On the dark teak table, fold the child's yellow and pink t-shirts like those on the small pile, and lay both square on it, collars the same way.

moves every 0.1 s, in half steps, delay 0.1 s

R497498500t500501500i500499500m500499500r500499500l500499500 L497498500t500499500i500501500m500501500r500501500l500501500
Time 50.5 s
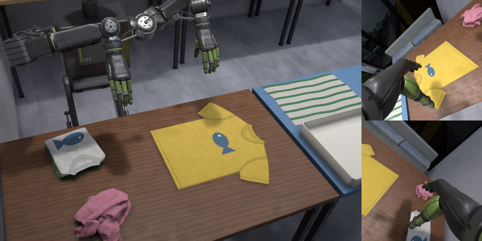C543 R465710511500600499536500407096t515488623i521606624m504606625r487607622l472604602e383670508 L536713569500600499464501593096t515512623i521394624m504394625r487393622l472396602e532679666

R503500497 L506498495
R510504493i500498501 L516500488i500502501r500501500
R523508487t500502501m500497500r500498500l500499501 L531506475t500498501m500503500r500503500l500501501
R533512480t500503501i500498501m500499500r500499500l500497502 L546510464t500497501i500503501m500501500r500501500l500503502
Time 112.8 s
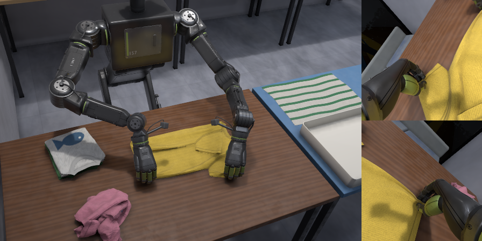C543 R489784475500600500535500406004t516538623i521557625m504557625r487554622l472556610e406720519 L565783484500600500521500598004t516459622i521441624m504439625r488441622l472439609e567741582

Li500503499m500503499l500502500
Ri500497499m500499500 Lt500497499r500502500l501502500
Lm500502500
Li500502500
R499498501
Ri500496499 Lr500501500l500501500
Lt500497499i500503499m500501499
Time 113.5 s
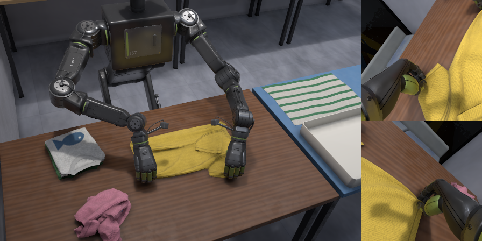C543 R489784475500600500535500407000t516540622i521556625m504555624r487552621l472554610e406720519 L565783484500600500522500598000t516457622i521443624m504443624r488445622l473443609e567741582

Ll500501500
Rr500499500l500499500 Lm500501500r500501500
hold
hold
hold
hold
Ll500501500
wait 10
R500496503499500499500 L498490504500498500500
R500492503 L498482504499494501500
R498488504497500500500 L497474506497492500500
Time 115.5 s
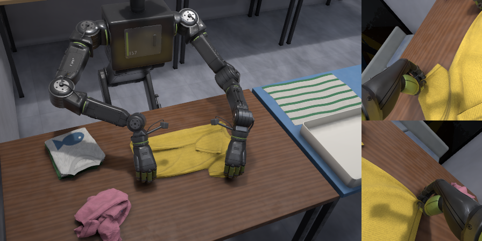C543 R489784476501600500535500407000t516540622i521556625m504555624r487552621l472554610e406720519 L565782485500600500520500598000t516457622i521443624m504444624r488446622l473444609e567741583

R498486504496500498500 L497468508496488501500
R497486506496500498500 L495462513494486500500
R495484507496500498500m500499500 L495460518494486500500
R495484510496500498500 L490460522496486501500
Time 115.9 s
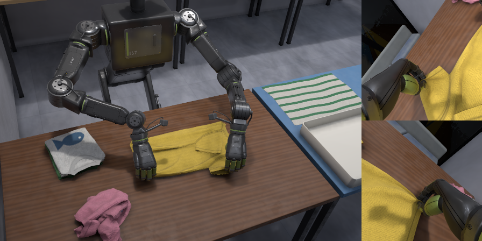C543 R489781476502600497536496407000t516540622i521556625m504555624r487552621l472554610e404719519 L565774487500600495510504599000t516457622i521443624m504444624r488446622l473444609e571742587

R495484510496500498500 L490464525496486501500
R497486511496500498500 L489466529494486500500e519502524
R495488513496500498500 L489470532496486501500
R495488513496500498500m500499499 L486472535496488501500
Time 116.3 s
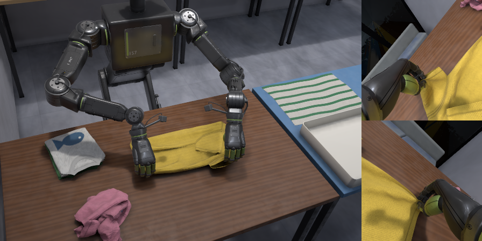C543 R488778478503600494536494407000t516540622i521556625m504554625r487552621l472554610e403718520 L563767492500600492500508600000t516457622i521443624m504444624r488446622l473444609e574743591

R495490513 L487474536496488498500
R494490514497500500500 L486478538496486498500
R494490514496500498500t500506499 L484482536496488501500
R494492514496500498500 L486486538497488500500
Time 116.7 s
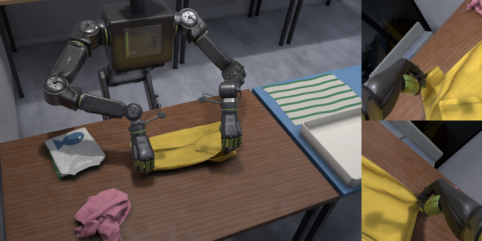C543 R487776481504600491535490407000t516541622i521556625m504554624r487552621l472554610e400718520 L559762500501599488489512599000t516457622i521443624m504444624r488446622l473444609e577745598

R494494514496500498500 L485486540497488500500
R494496514t500506498i500495498m500498500r500499500l501499500 L486490538497488500500
R495496515497500500500 L487492533497490500500
R497496511 L487494528497494500500
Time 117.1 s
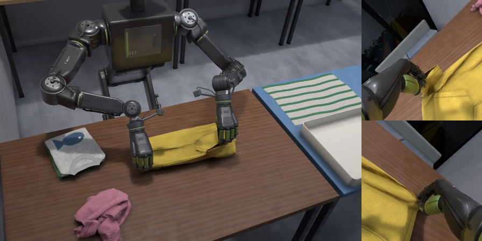C543 R486775483505599489535488407000t516541623i521556625m504555625r487551621l472553610e398718521 L557760507503599486481514597000t516457622i521443624m504444624r488446622l473444609e578747602

R497498506t500506498i499494498 L493496520497496500500
Rm500498499 L497498511
L498498504
hold
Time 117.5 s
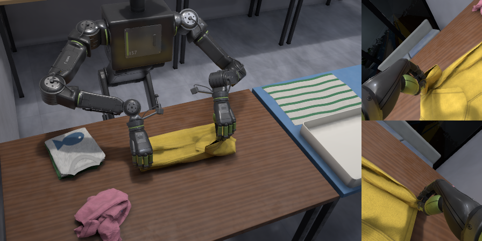C543 R486775484504599488535487407000t515541623i521556625m504554625r487551621l473553610e398718521 L556760510503599484479516596000t516457622i521443624m504444624r488446622l473444609e579748604

hold
R498498504499500499500
hold
R499498501
hold
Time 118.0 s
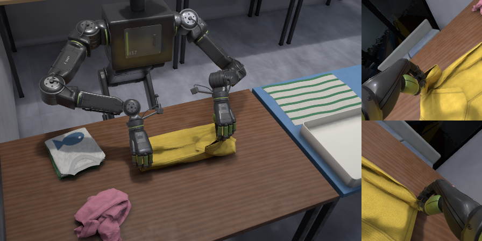C543 R486775484505599488535487407000t515541623i521556625m504554625r487551621l473553610e398718521 L556760510503599485479516596000t516457622i521443624m504444624r488446622l473444609e579748604

hold
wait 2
R499492501 L500490503500498500500
R497488503 L498480504500496500500
R497482503497500500500 L498470507499494499500
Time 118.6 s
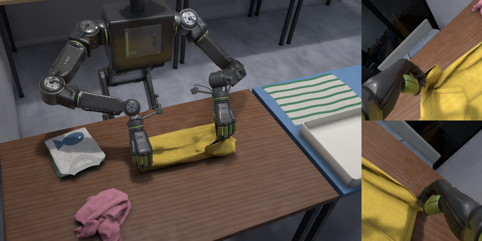C543 R486775484505599488535487407000t515541623i521556625m504554625r487551621l473553610e397717521 L556759510503599485478516596000t516457622i521443624m504444624r488446622l473444609e579748604

R496480504 L499468511499494499500
R497482506497500500500 L498470515499492499500
R497486508496500498500 L495478518497490500500
R495492510 L492490524496490498500
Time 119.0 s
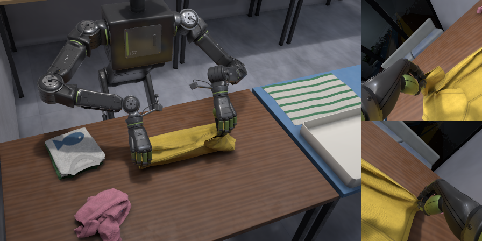C543 R485771485505599486535485408000t515541623i521556625m504554625r487551621l473553610e396716521 L555753513505599484473517595000t516457622i521443624m504444624r488446622l473444609e579747603

R494498511496500498500 L492500529496490498500
R495502513496500498500 L487506533496488498500
R494502514496500498500 L486510538494488497500
R494502514496500498500 L486512538494488497500
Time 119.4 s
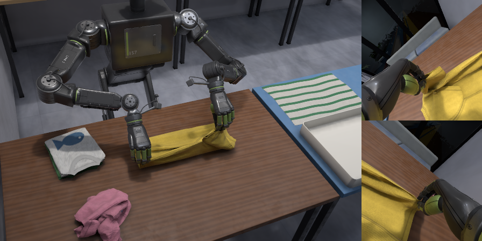C543 R484771487506598483535482408000t515541623i521556625m504554625r487551621l473553610e395717521 L554753518507598481466520592000t516457622i521443624m504444624r488446622l473444609e579749605

R494504514496502498500 L486512535493488498500
R495506513496500498500 L487516531496488498500
R497506511 L489520529499490499500
R497506511497500500500 L489522526499490499500
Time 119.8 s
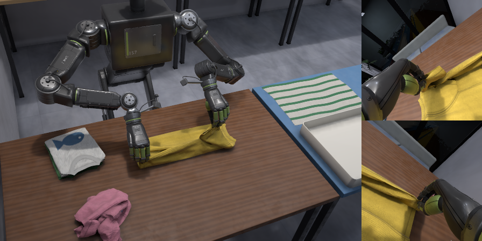C543 R483772489508598480535478409000t515541623i521556625m504554625r487551621l473553610e393719522 L551757526511597477457525587000t516457622i521443624m504444624r488446622l473444609e578753611

R495506510 L490526525496490498500e498512518
R495508510499500499500 L490528522496490498500
R497508508497500497500 L490528522497490497500
R497508508 L492528521499490499500
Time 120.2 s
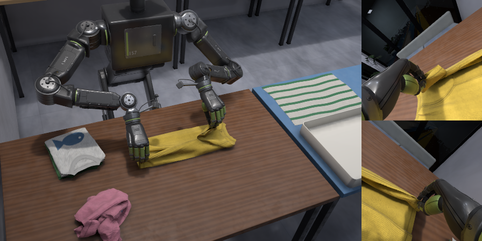C543 R482774491508597478534477409000t515541623i521556625m504554625r487551621l473553610e393720523 L549763531514596476451528583000t516457622i521443624m504444624r488446622l473444609e577757615

R497510508497500500500 L491530519499490499500
R498510507 L492528518499490499500
R498510507497500500500 L494530517499492499500
R497510506 L494528514499492499500
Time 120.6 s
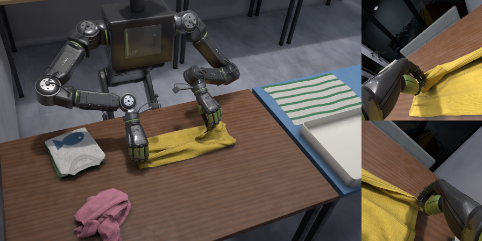C543 R482777493509597477534475409000t515541623i521556625m504554625r487551621l473553610e393722523 L548770535517596476446530578000t516457622i521443624m504444624r488446622l473444609e574760619

R497510506 L495526513499492499500
R497506503 L495518510
R499504501 L497512506497498500500
L498506504500498500500
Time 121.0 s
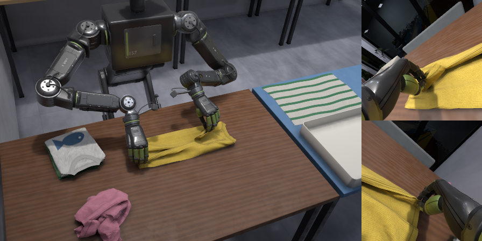C543 R482779493509597476534475410000t515541623i521556625m504554625r487551621l473553610e392723524 L547775537519595476443531576000t516457622i521443624m504444624r488446622l473444609e572763621

R500500503499500499500
R500498503 L499498501500500500500
hold
hold
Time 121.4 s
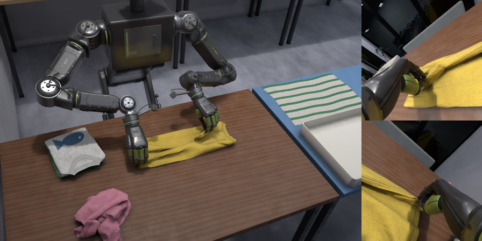C543 R482779493510597476534474410000t515541623i521556625m504554625r487551621l473553610e392724524 L546776537519595476442531575000t516457622i521443624m504444624r488446622l473444609e572763621

R500500503501500501500 L498502504499496499500
R498504504 L498506507496494498500
R498504504501500501500 L498508507494494497500
R498504504 L498508507497494497500
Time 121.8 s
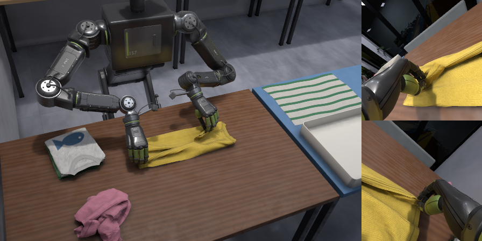C543 R482780494509597476534475410000t515541623i521556625m504554625r487551621l473553610e392724524 L546777537520595475440532574000t516457622i521443624m504444624r488446622l473444609e571764622

R498502504t501503499i500496499m501500500r500502501l499502500 L497506506499496499500t500500501i500502500m500499500r500499500l500498500
R498500504t500495501i500502500m500505500r500508501l499508500 L497500503t500508502i500496501m500495501r500493500l500492500
R497498506t500489501i500507500m500510500r500511500l500510500 L496498504t499513503i500494501m500492501r500491500
R497498508t500490501i500506500m500508500r500508499l500509500 L494498508t500513502i500493501r500491500l500492500
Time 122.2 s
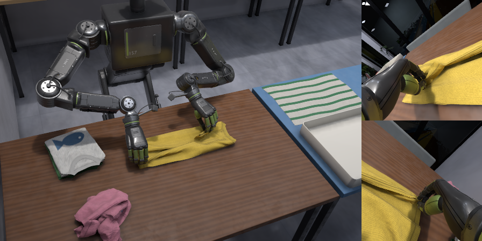C543 R481781494509597477534475409002t515539623i521557625m504557625r487555622l472557610e392724524 L546778538522594474439534571004t515460623i521441625m504441625r488442622l473440609e570765622

R495498510t500488501i500510500m500510501r500512500l500510500 L492498510t500512501i500492500m500492500r500491500l500491500
R495498510l500508500 L494496508t500507500
R497498508l500507500 L495498507
hold
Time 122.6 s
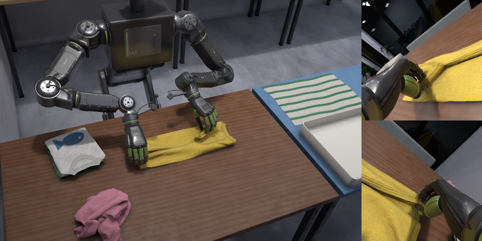C543 R481781496509597477534475409024t515527624i521566625m504567625r487567622l472568610e392724524 L545778540522594474439534571025t515473624i521433625m504433625r488432622l473431609e570765623

hold
hold
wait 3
R501496501503500500500 L497494500501498501500t500501500i500499500r500499500l500499500
Rt500499500i500501500 L497488497504496504500t500503500i500498500m500498500r500498500l500498500
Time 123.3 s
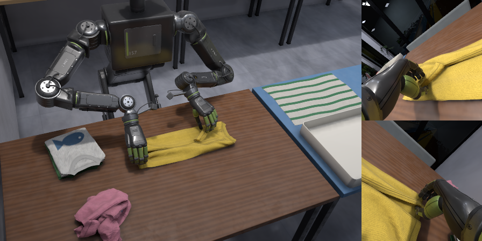C543 R481781496508597478534476409028t515525624i521568625m504568626r487569622l472571610e392724524 L544778540522594475438534571028t515474624i521432625m504431625r488431622l473429609e569766622

R500496500504500502500 L497484494507494507500l500498500
R500496500507500502500m500501500r500501500l500501500 L499480493508490509500t500504500i500497500m500497500r500497500l500497500
R501496499508500503500 L495478491512490510500e484496455
R503496500508500503500t500499500i500501500 L495480488514490512500t500503500i500496500m500496500r500496500l500496500e484494453
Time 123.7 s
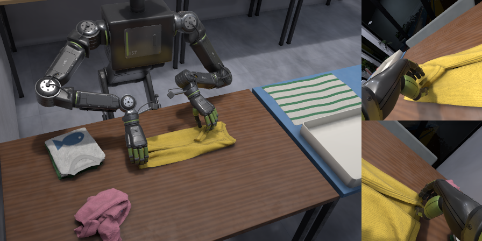C543 R481780496507598482535481408029t515525624i521569625m504569626r487570622l472572610e392723524 L543774538517597482432524569034t515478624i521429625m504429625r488428622l472426609e566766615

R503496500508500503500 L495482486511488512500m500497500e468506456
R501498501508500503500t500499500i500501500m500501499r500501500l500501500 L494484484511488512500t500503500i500496500m500496500r500497500l500496500e404548472
R501496501508500503500t500499500 L498488486511488512500i500498500m500498500r500498500e354566479
R500496500510500505500t500498500i500501500m500502500r500502500l500502500 L499498490512486513500t500503500i500497500m500497500r500497500l500497500e352548478
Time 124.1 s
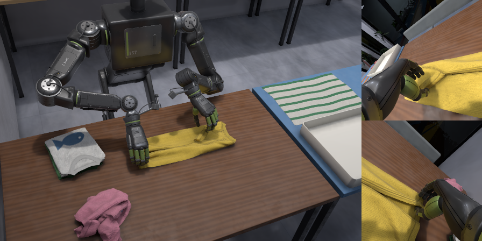C543 R481780496505599488535487407031t515524624i521570625m504570625r487570622l472572610e393722523 L542771535509599491425513565040t515481624i521425625m504425625r488425622l472422609e557770609

R501496501511500503500t500499500 L499502487512488513500r500498500e387520471
R503496503511500503500t500499500i500502500 L498504483512488513500t500503500i500498500m500498500r500498500l500498500e410502466
R503498503510500505500t500499500i500501500m500501500 L499506482511488512500e425494465
R503498503510500505500t500498500i500502500m500501500r500501500l501501500 L498506483509488513500t500503500i500498500m500498500r500498500l500498500e441490468
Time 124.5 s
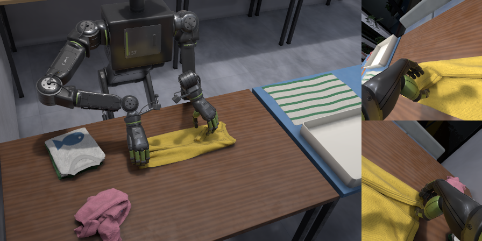C543 R481780496501600497535497406034t515523624i521572625m504571625r487572622l472574610e395720522 L541773532497600502418496558046t515484624i521422625m504422625r487422622l472420609e526775601

R500498506511500503500i500501500m500501500 L496510487509490513500r500498500e452488474
R498498507511500503500t500497500i500502500m500503500r500503500l500503500 L496510493507492510500e465492483
R495498515513500505500i500502500 L496514501e487500501
R493496525514498506500 L494518508e502508514
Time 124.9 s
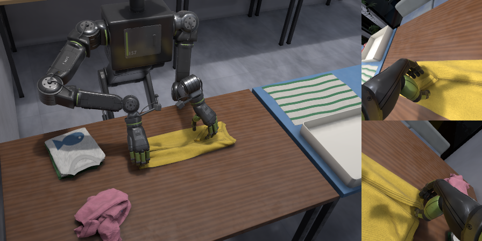C543 R481780498499600505535505406038t515520624i521573625m504573625r487574622l473576610e396719522 L540775530489599506416487552050t515486624i521421625m504421625r487420622l472418609e519774597

R493496528510500505500 L485512513e502508517
R492498527506500503500 L482504513e495506513
hold
R497498506 L497498503
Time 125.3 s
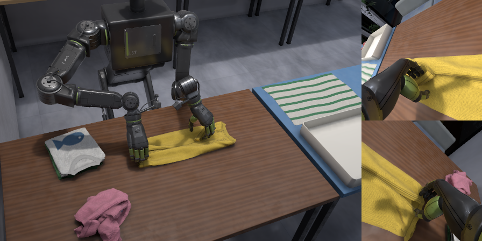C543 R479780503496599511535512407040t515519624i521574625m504575625r487575622l472577610e395718521 L537777532490599506416488552050t515486624i521421625m504421625r487420622l472418609e519775600

hold
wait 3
R503498503
hold
hold
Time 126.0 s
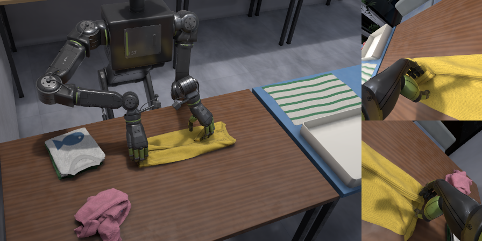C543 R479780503496599511535512407040t515519624i521574625m504575625r487575622l472577610e395718522 L537777532490599506416488552050t515486624i521421625m504421625r487420622l472418609e519775600

hold
R501498501 L501498504500504500500
R503496500 L500498506499508499500e514504506
R501494499 L498500507497512497500e522506512
R501492499 L497502508497514497500e526506517
